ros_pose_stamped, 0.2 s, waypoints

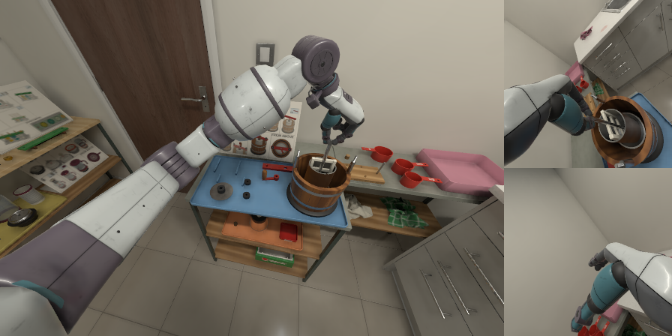R 459 -625 472, 94 30 -19, 34 -89 30, 119, tips 21 -14 152, 30 130 154, 6 130 155. L 712 -159 291, 24 2 -97, -5 100 0, 0, tips 22 -46 154, 25 -71 155, 9 -56 79. Base. Head 10 43. Camera 221 14 589, 72 12 -68, 17 -99 0
right_pose: {position: {x: 0.4585, y: -0.6250, z: 0.4722}, orientation: {x: 0.735, y: 0.234, z: 0.637, w: 0.002}}
right_gripper: {position: 0.1190}
right_thumb: {thumb_x: 0.0213, thumb_y: -0.0136, thumb_z: 0.1519}
right_index: {index_x: 0.0299, index_y: 0.1296, index_z: 0.1536}
right_middle: {middle_x: 0.0057, middle_y: 0.1302, middle_z: 0.1545}
left_pose: {position: {x: 0.7118, y: -0.1587, z: 0.2914}, orientation: {x: -0.024, y: 0.992, z: 0.005, w: 0.121}}
left_gripper: {position: 0.0000}
left_thumb: {thumb_x: 0.0220, thumb_y: -0.0457, thumb_z: 0.1536}
left_index: {index_x: 0.0246, index_y: -0.0708, index_z: 0.1546}
left_middle: {middle_x: 0.0086, middle_y: -0.0562, middle_z: 0.0788}
base: {forward: 0.0000, left: 0.0000, turn_left: 0.000}
head: {pan: 0.171, tilt: 0.748}

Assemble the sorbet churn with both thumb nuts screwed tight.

right_pose: {position: {x: 0.4583, y: -0.6250, z: 0.4723}, orientation: {x: 0.735, y: 0.234, z: 0.637, w: 0.002}}
right_thumb: {thumb_x: 0.0212, thumb_y: -0.0135, thumb_z: 0.1519}
left_pose: {position: {x: 0.7112, y: -0.1588, z: 0.2683}, orientation: {x: -0.024, y: 0.992, z: 0.007, w: 0.120}}
left_thumb: {thumb_x: 0.0244, thumb_y: -0.0577, thumb_z: 0.1501}
left_index: {index_x: 0.0261, index_y: -0.0606, index_z: 0.1513}
left_middle: {middle_x: 0.0086, middle_y: -0.0557, middle_z: 0.0790}
base: {forward: 0.0000, left: 0.0001, turn_left: 0.000}
